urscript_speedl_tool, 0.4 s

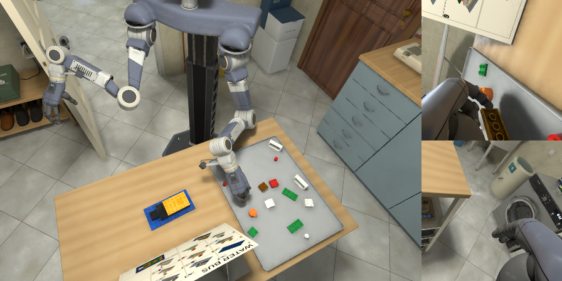R -594 804 699, 0 100 0, -36 0 -93, 96, tips 15 -12 123, 21 106 124, 4 106 125, -13 107 122, -28 104 102. L 167 946 405, 48 88 6, -14 0 99, 40, tips 15 -9 125, 15 -83 126, 7 -44 64, -10 -42 57, -22 -41 52. Base. Camera 1845, 3 82 58, 100 -4 0

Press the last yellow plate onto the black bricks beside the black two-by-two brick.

speedl(in_tool([0.000, 0.000, 0.000, 0.00, 0.00, 0.00]), a=5) # right
rq_move(0) # right
set_thumb([0.000, 0.000, 0.000]) # right
set_index([0.000, 0.000, 0.000]) # right
set_middle([0.000, 0.000, 0.000]) # right
set_ring([0.000, 0.000, 0.000]) # right
set_little([0.000, 0.000, 0.000]) # right
speedl(in_tool([0.015, 0.002, 0.028, -0.01, -0.01, 0.00]), a=5) # left
rq_move(189) # left
set_thumb([0.000, 0.000, 0.000]) # left
set_index([0.000, 0.000, 0.000]) # left
set_middle([0.000, 0.000, 0.000]) # left
set_ring([0.000, 0.000, 0.000]) # left
set_little([0.000, 0.000, 0.000]) # left
set_base([0.000, 0.000, 0.000])
